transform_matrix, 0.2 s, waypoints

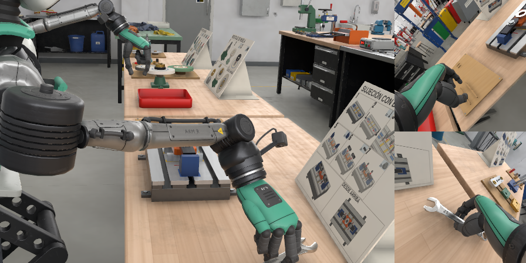R 445 -507 19, 6 6 -100, 25 -97 -4, 12, tips 15 32 124, 23 60 125, 6 60 125, -10 43 56, -22 42 51. L 475 398 194, 1 0 -100, -86 51 -1, 17, tips 15 -25 124, 15 -69 125, 6 -43 74, -10 -40 66, -21 -39 60. Base. Camera 32 -1099 437, 39 88 -27, 92 -39 4
right matrix: 0.966 0.251 0.057 0.445 0.248 -0.967 0.058 -0.507 0.069 -0.042 -0.997 0.019; gripper: 0.012; thumb: 0.015 0.032 0.124; index: 0.023 0.060 0.125; middle: 0.006 0.060 0.125; ring: -0.010 0.043 0.056; little: -0.022 0.042 0.051
left matrix: -0.505 -0.863 0.011 0.475 -0.863 0.505 -0.005 0.398 -0.001 -0.012 -1.000 0.194; gripper: 0.017; thumb: 0.015 -0.025 0.124; index: 0.015 -0.069 0.125; middle: 0.006 -0.043 0.074; ring: -0.010 -0.040 0.066; little: -0.021 -0.039 0.060
base: 0.000 0.000 0.000

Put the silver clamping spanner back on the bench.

right matrix: 0.965 0.258 0.054 0.441 0.255 -0.965 0.055 -0.506 0.067 -0.039 -0.997 0.016; gripper: 0.000; thumb: 0.018 0.056 0.116; index: 0.021 0.047 0.121; middle: 0.006 0.048 0.120; little: -0.021 0.042 0.051
left matrix: -0.507 -0.862 0.009 0.475 -0.862 0.507 -0.005 0.398 0.000 -0.011 -1.000 0.194; index: 0.014 -0.069 0.125; ring: -0.010 -0.040 0.065
base: 0.000 0.000 0.001
